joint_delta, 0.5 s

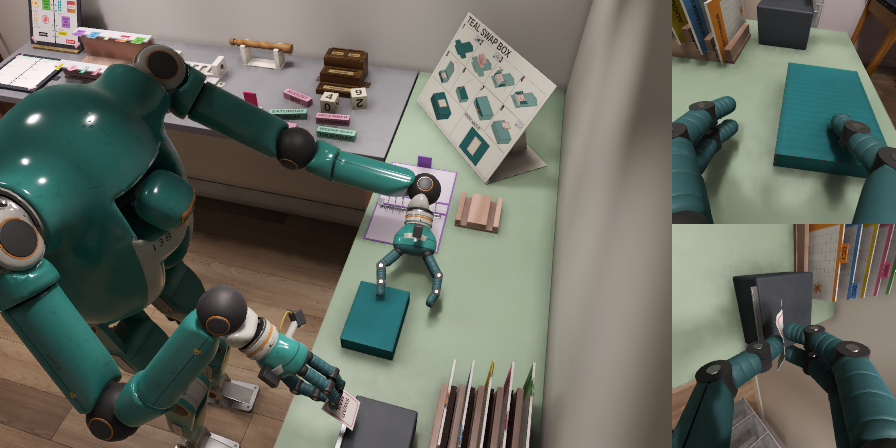R joints 39 24 -5 118 16 -102 24, 548 -237 154, 65 -2 -76, 76 0 66, 0, tips 0 -8 145, 12 7 146, -12 6 146. L joints 63 18 -2 32 85 -83 -1, 610 63 55, 4 -91 -41, -100 -6 4, 86, tips 0 52 146, 12 -50 147, -12 -51 147. Torso joints 474. Base. Camera 719 -611 989, -24 64 -73, 95 30 -5

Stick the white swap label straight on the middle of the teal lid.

R558406376451386485579500t500502499i500499499m500499500 L500500500500500500500501t500500500i500500500m500500500 B500500500
